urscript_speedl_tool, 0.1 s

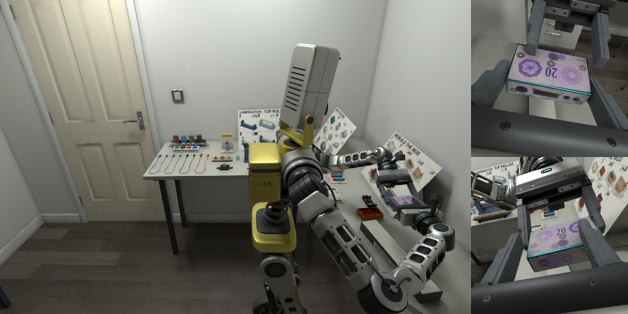R 565 599 796, 6 11 99, 100 -3 -6, 67. L 581 620 830, -1 42 -91, -100 8 5, 90. Base. Camera 868, -2 45 89, 100 4 0

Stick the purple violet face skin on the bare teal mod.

speedl(in_tool([-0.021, -0.037, 0.009, 0.00, -0.02, 0.03]), a=5) # right
rq_move(100) # right
speedl(in_tool([0.000, 0.000, 0.000, 0.00, 0.00, 0.00]), a=5) # left
rq_move(139) # left
set_base([0.000, 0.000, 0.00])
